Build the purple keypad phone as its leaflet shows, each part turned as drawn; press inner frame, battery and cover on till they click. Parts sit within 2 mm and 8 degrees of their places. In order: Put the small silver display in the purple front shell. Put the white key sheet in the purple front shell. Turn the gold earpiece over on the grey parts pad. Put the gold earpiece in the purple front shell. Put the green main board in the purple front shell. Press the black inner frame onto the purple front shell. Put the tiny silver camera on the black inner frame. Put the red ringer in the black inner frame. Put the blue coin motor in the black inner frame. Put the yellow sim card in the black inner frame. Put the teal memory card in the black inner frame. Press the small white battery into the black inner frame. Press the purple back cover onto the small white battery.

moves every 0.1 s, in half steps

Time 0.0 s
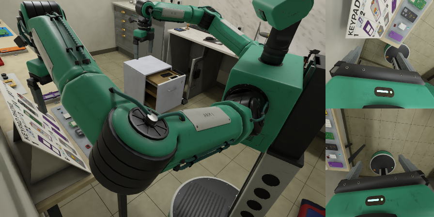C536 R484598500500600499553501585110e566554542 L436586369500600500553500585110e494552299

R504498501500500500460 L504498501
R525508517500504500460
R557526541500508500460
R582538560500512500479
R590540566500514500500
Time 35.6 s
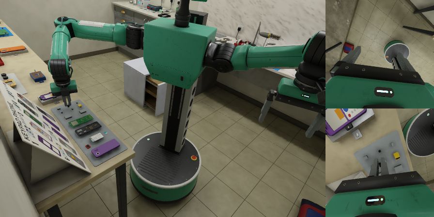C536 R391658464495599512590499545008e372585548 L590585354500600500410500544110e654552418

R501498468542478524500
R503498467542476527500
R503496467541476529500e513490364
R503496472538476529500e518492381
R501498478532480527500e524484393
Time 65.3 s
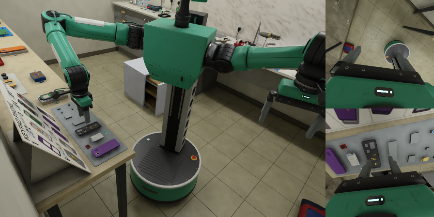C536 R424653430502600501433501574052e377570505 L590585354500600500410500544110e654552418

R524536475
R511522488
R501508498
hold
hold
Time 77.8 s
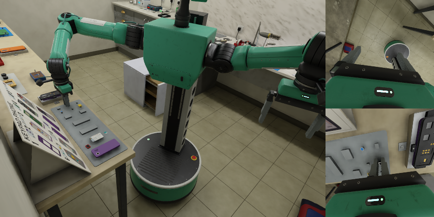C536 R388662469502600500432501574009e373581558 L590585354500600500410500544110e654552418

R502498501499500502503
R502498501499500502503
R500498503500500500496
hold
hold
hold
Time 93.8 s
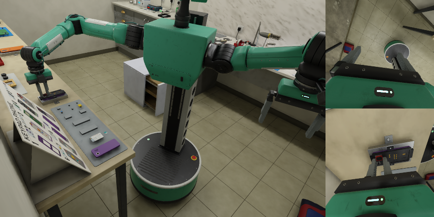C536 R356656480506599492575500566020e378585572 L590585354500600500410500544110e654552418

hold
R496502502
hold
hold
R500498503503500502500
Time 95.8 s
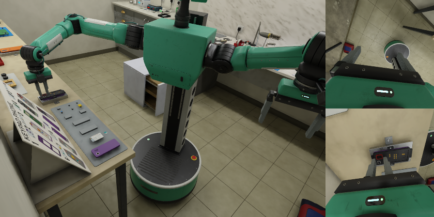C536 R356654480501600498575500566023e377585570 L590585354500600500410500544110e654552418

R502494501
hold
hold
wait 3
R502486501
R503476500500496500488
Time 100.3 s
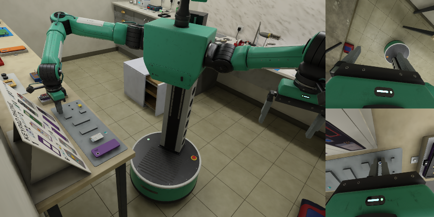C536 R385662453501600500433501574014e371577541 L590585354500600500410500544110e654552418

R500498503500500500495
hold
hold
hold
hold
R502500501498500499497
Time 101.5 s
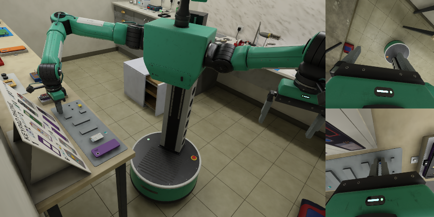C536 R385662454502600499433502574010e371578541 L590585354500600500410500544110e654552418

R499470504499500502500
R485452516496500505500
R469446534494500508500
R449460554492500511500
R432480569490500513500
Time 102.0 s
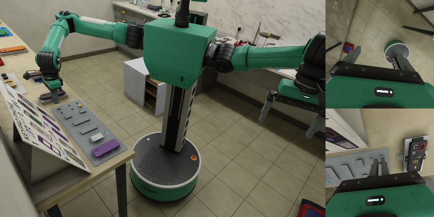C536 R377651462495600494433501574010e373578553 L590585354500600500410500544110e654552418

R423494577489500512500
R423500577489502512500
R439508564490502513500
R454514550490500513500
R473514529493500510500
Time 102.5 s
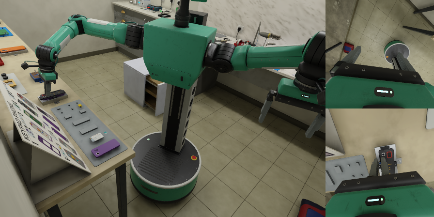C536 R361653478485598485433501574010e380587576 L590585354500600500410500544110e654552418

R486512515495500506500
R496506505
R499502504
hold
hold
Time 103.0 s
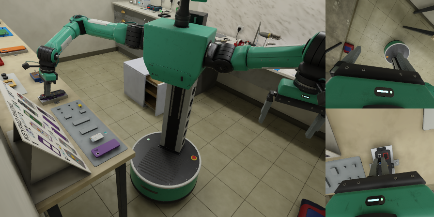C536 R360655479483597483433501575010e381588579 L590585354500600500410500544110e654552418

R502500501493502510500
R502500501486504522500
R502500501481504528500
R503498502482504527500
Re511514516
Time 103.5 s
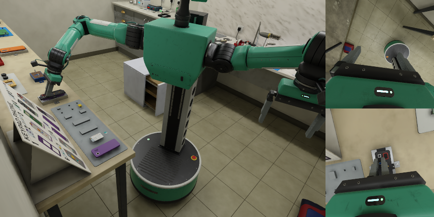C536 R360655480465590473436498577010e384589585 L590585354500600500410500544110e654552418

R502500501496502505500
R500500500
R502502504
R501500506
R501500506
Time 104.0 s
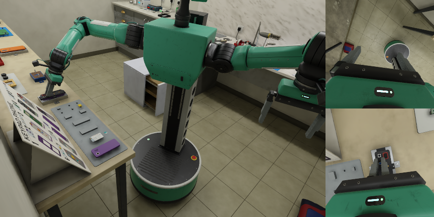C536 R360655480464589472436498577010e385591586 L590585354500600500410500544110e654552418

R501500506
R501500506
hold
R502500504
hold
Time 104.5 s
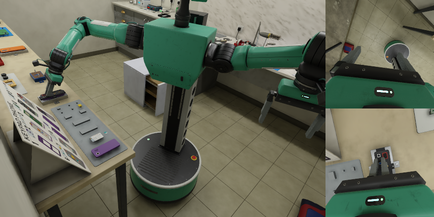C536 R360655480464589472436498577010e385591586 L590585354500600500410500544110e654552418

hold
hold
R502498501500500500510
R502498501500500500503
hold
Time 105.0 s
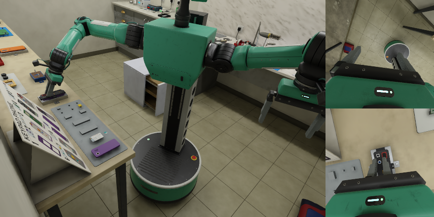C536 R360655480464589472436498577012e385591586 L590585354500600500410500544110e654552418

R502496501
R502492501500500500507
R500484503
R500480503
hold
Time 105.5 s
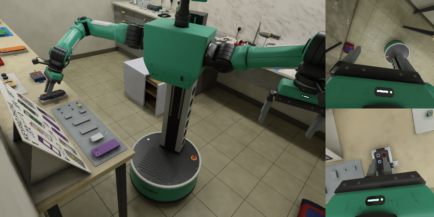C536 R360652480464589472436498577019e385592587 L590585354500600500410500544110e654552418

R500494500
hold
hold
hold
hold
R502486501
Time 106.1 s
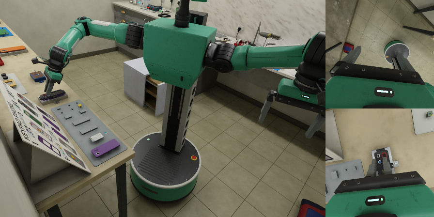C536 R360652480464589472436498577019e385591587 L590585354500600500410500544110e654552418

R504476501500502500500
R516482499504518495500
R529492495506534492500
R547498488507548488500
R561498486508558483500
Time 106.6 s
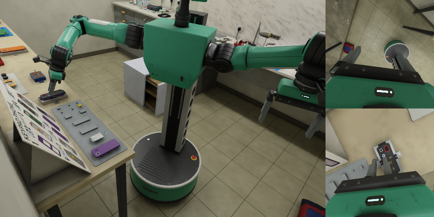C536 R367649478465593486459499591019e381588580 L590585354500600500410500544110e654552418

R572498485505562481500
R576498483503562480500
R576498483502562481500
R575498484500562480500
R575498484497562480500e486478442
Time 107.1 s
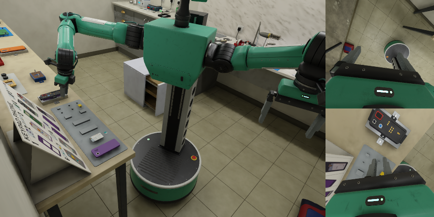C536 R387649473479598504515499599019e374581561 L590585354500600500410500544110e654552418

R575500484495562481500e490480454
R575504484492562481500e492486464
R571514483491560483500e494494468
R558532486489558484500e497502475
R544548491488552486500
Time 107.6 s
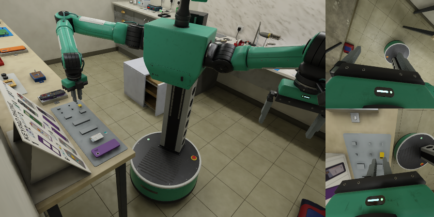C536 R404654469497600503564500577019e372578551 L590586354500600500410500544110e654552418

R528542496490538490500
R513524500494522495500
R504508501497510498500
R502502501
hold
hold
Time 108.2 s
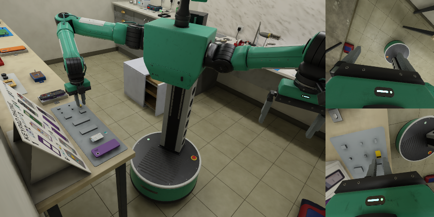C536 R407659468501600499574500567019e372580551 L590585354500600500410500544110e654552418

hold
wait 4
R499508502500502500500
R500518500
R500518500
R500512500
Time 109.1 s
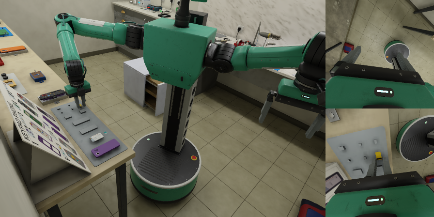C536 R407662468501600500575500566019e372581550 L590585354500600500410500544110e654552418

hold
R502502501
hold
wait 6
R500498503500500500495
hold
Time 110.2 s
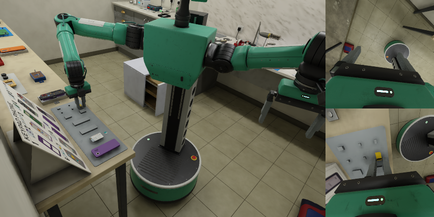C536 R407663468501600500575500566016e372581550 L590585354500600500410500544110e654552418

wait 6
R499500502500500500496
hold
R502498501
hold
hold
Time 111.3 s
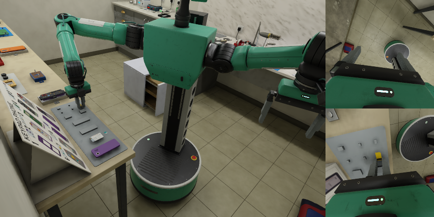C536 R407662468501600500575500566015e372581550 L590585354500600500410500544110e654552418

hold
R500492503
R500478503
R491462506497500498500
R475448513492500494500
R452450524487500490500
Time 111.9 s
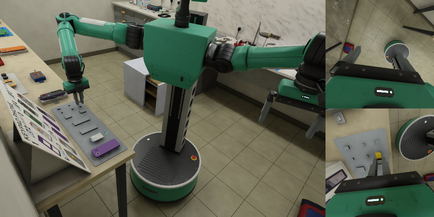C536 R404655469503600497575500566015e373581556 L590586354500600500410500544110e654552418

R433466535487500488500
R417482540485500486500
R410494542484500485500
R410500542484500485500
R412500543484500485500
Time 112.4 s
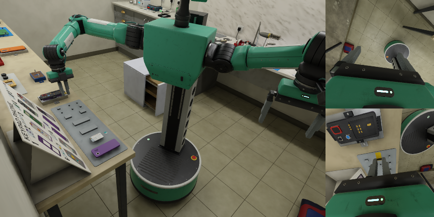C536 R383651478516597483575500566015e381587579 L590585354500600500410500544110e654552418

R421502538485500486500e524518541
R437508530486500489500e517516528
R458512519489500492500e511512518
R476514512492500494500e506506509
R491510506495500496500
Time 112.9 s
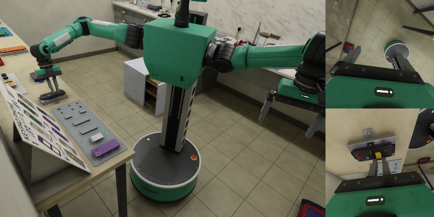C536 R369653485525593472575500567015e385591587 L590585354500600500410500544110e654552418

hold
hold
hold
R500498503
hold
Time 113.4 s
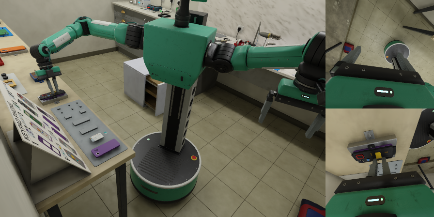C536 R368654486526592471575500567015e386591587 L590585354500600500410500544110e654552418

R500500500
R501502498502498501500
R501502498
hold
R502498501
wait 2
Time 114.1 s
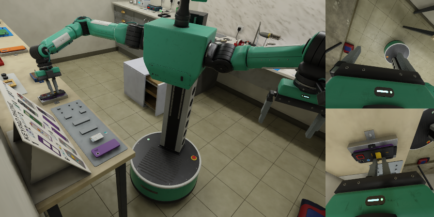C536 R368655485525593472574500567015e385591586 L590585354500600500410500544110e654552418

hold
hold
R502498501
hold
hold
hold
hold
R502500501
R502502501
hold
R502498501
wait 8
R499500502
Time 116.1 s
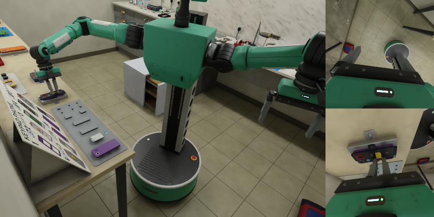C536 R368655485525593472574500567015e385591586 L590585354500600500410500544110e654552418

hold
hold
R499498502
R498498503
hold
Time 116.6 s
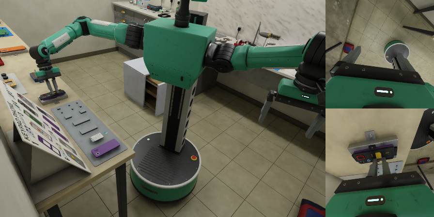C536 R368655485526593472574499567015e385591586 L590585354500600500410500544110e654552418

hold
R502498501
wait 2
R502498501500500500510
R502498501500500500503
hold
R502494501
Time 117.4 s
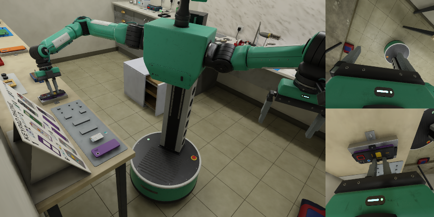C536 R368655485526593472574500567018e385591586 L590585354500600500410500544110e654552418

R502490501
R502488501
R502486501
R502488501
R500492503500500500506
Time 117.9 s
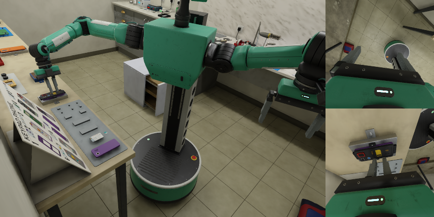C536 R368652485525593472574500567018e385591587 L590585354500600500410500544110e654552418

R500494503
hold
R502496501
hold
hold
hold
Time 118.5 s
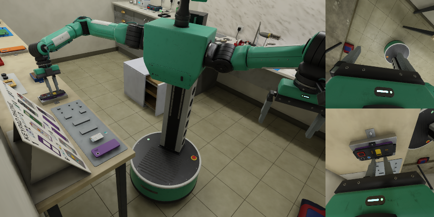C536 R368652485526593473574500567024e385591587 L590585354500600500410500544110e654552418

R502488501
R504478501500500500477
R517480491502500504500
R533492477504498505500
R553498460506498505500
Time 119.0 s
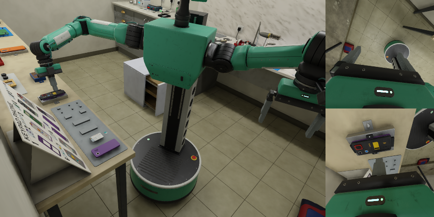C536 R372649482524594474574500568000e384590585 L590585354500600500410500544110e654552418

R569498449508498506500
R580498441507496508500
R583498440507496508500
R584498439507498508500
R583498437507498508500e470466407
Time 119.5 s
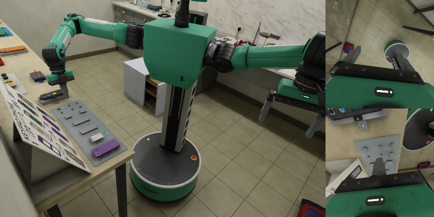C536 R393649466518597482572500569000e377584569 L590585354500600500410500544110e654552418

R584498436507496508500e472462395
R586496437507496508500e476462389
R586498440507498508500e484466382
R584498439507498508500e490466377
R584498439507496508500e498466373
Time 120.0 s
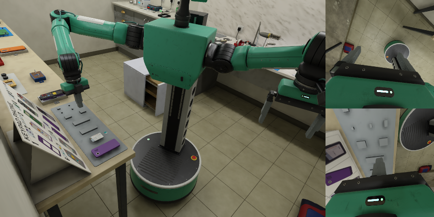C536 R415649448511599489570500571000e371575540 L590585354500600500410500544110e654552418

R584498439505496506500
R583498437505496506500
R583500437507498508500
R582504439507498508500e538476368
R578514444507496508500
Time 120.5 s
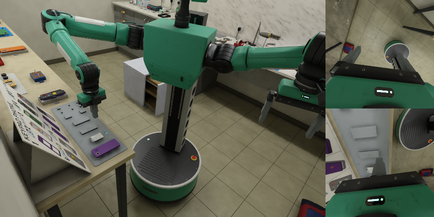C536 R437650431504600496568500573000e377568505 L590586354500600500410500544110e654552418

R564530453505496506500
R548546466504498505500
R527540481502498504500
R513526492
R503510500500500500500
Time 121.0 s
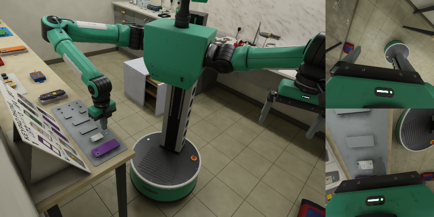C536 R446659424501600500566500575000e385570486 L590586354500600500410500544110e654552418

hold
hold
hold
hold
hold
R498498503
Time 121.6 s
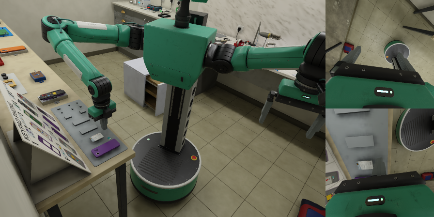C536 R446659424501600500566500575000e385570486 L590586354500600500410500544110e654552418

hold
hold
hold
R499488502
R502478497
R518486476
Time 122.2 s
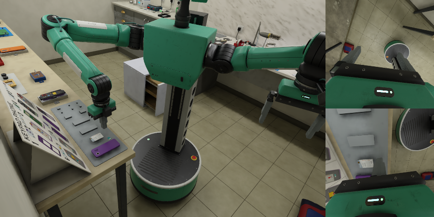C536 R446656423501600500567500575000e385569486 L590585354500600500410500544110e654552418

R534502455500502500500
R533512457
R518512473
R505508494
Re505496494
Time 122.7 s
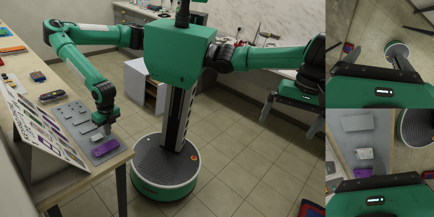C536 R452659416501600500567500574000e390571478 L590586354500600500410500544110e654552418

hold
hold
hold
hold
R505504496
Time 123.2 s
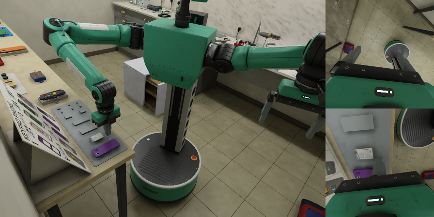C536 R452659416501600500567500574000e391570477 L590586354500600500410500544110e654552418

R509508492
R508512493
R501514498
R500514503
R499512504
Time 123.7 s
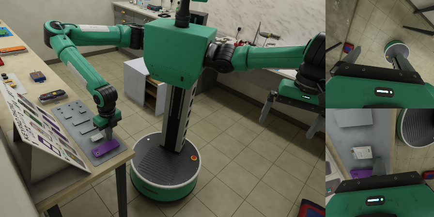C536 R453662414501600500567500574000e392572475 L590586354500600500410500544110e654552418

R499510504
R499506502
R499504502
R500504503
R499506504
R499508504
R498508506
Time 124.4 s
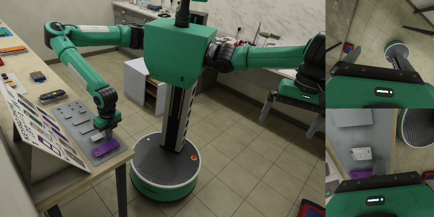C536 R453664414501600499567500574000e392573475 L590585354500600500410500544110e654552418

R495508506
R493508510
R492508511
R490508513
R490508513502500501500
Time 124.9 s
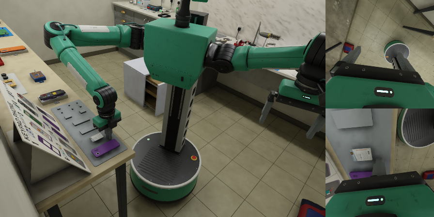C536 R453664415501600499567500574000e391574476 L590586354500600500410500544110e654552418

hold
R497508508
R499508504
R502508504502498501500
R506508502502488501500
R510508503500476500500
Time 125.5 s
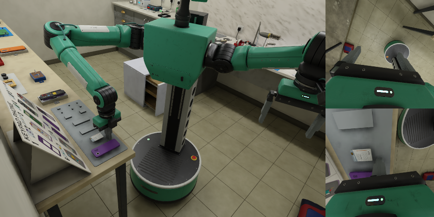C536 R453664415500600499565501576000e392573475 L590585354500600500410500544110e654552418

R510508503501470498500
R512508504501470498500
R512508504501470498500
R513508502501468498500
R510508503501468498500
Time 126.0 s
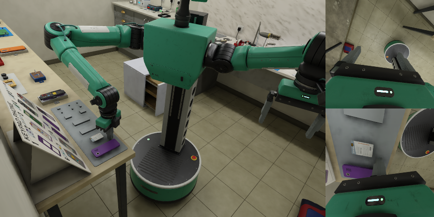C536 R454664415500600500542500591000e392574474 L590586354500600500410500544110e654552418

R510508503500468497500
R510508503500468497500e505502494
R512508504500468497500
R512508504501470498500
R510508503501472498500
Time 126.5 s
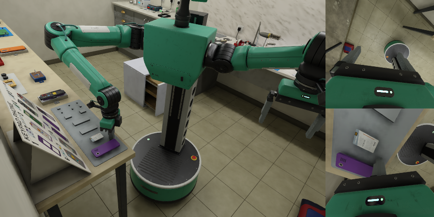C536 R456664415500600499516501599000e393573473 L590586354500600500410500544110e654552418

R505508504501482498500
R500508503
R498508503
R495508504
R493508502
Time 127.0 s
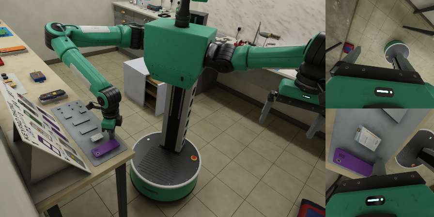C536 R456664415500600500508500600000e393574473 L590585354500600500410500544110e654552418

R490508503500498500500
R489508502500488500500
R489508502500476500500
R487508500499470502500
R486508502499468502500
